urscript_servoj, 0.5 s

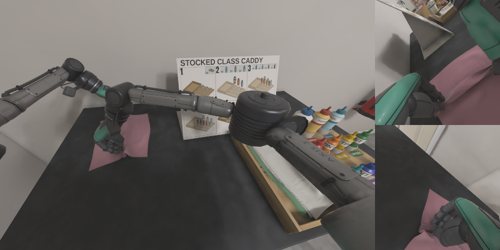R joints 96 0 -88 71 95 -64 -26, 481 180 16, 2 -15 -99, -7 99 -15, 0, tips 15 44 122, 22 56 125, 4 55 124, -13 52 122, -28 54 109. L joints 92 29 -72 42 111 -82 -77, 658 196 35, 1 -1 -100, -6 100 -1, 0, tips 15 -39 126, 23 -52 126, 4 -51 126, -12 -47 122, -28 -49 109. Torso joints 173. Base. Head -9 31. Camera 183 -13 399, 71 -13 -69, -15 -99 3
servoj([1.6735, 0.0033, -1.5376, 1.2356, 1.6571, -1.1118, -0.4592]) # right
rq_move(255) # right
set_thumb([0.015, 0.044, 0.122]) # right
set_index([0.022, 0.056, 0.125]) # right
set_middle([0.004, 0.055, 0.124]) # right
set_ring([-0.013, 0.052, 0.122]) # right
set_little([-0.028, 0.054, 0.109]) # right
servoj([1.6098, 0.5101, -1.2519, 0.7364, 1.9343, -1.4387, -1.3462]) # left
rq_move(255) # left
set_thumb([0.015, -0.039, 0.126]) # left
set_index([0.023, -0.052, 0.126]) # left
set_middle([0.004, -0.051, 0.126]) # left
set_ring([-0.012, -0.047, 0.122]) # left
set_little([-0.028, -0.049, 0.109]) # left
set_torso([0.173])
set_base([0.000, 0.000, 0.0000])
set_head([-0.1516, 0.5493])

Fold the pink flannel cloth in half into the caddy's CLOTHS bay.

servoj([1.6718, -0.0151, -1.5362, 1.2142, 1.6559, -1.1130, -0.4624]) # right
rq_move(172) # right
set_thumb([0.015, 0.020, 0.125]) # right
set_index([0.021, 0.072, 0.126]) # right
set_middle([0.004, 0.069, 0.125]) # right
set_ring([-0.013, 0.070, 0.122]) # right
set_little([-0.028, 0.074, 0.109]) # right
servoj([1.6099, 0.5096, -1.2517, 0.7349, 1.9346, -1.4392, -1.3473]) # left
set_thumb([0.017, -0.063, 0.117]) # left
set_index([0.020, -0.040, 0.122]) # left
set_middle([0.005, -0.044, 0.122]) # left
set_base([0.000, 0.000, 0.0002])
